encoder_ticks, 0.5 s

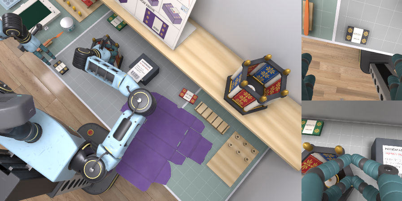R joints 101 9 -96 100 -122 89 7, 519 40 183, 67 -6 -74, -8 -100 0, 0, tips 19 -6 131, 19 6 132, -19 5 130, -19 -5 130. L joints 14 92 4 133 -76 102 -45, 326 323 190, 0 0 -100, 0 -100 0, 112, tips 19 66 131, 19 -66 131, -19 -66 131, -19 66 131. Torso joints 634. Base. Camera 173 -391 1154, 24 15 -96, 54 -84 0
3198,2154,959,3186,662,3057,2130,0,19,-6,131,19,6,132,-19,5,130,-19,-5,130,2213,3092,2097,3566,1187,3212,1534,112,19,66,131,19,-66,131,-19,-66,131,-19,66,131,634,0,0,2048

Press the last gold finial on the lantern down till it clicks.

3182,2151,942,3180,646,3043,2136,0,19,-3,129,19,0,129,-19,5,129,-19,-3,129,2191,3123,2106,3559,1201,3185,1524,112,19,66,131,19,-66,131,-19,-66,131,-19,66,131,633,0,0,2048
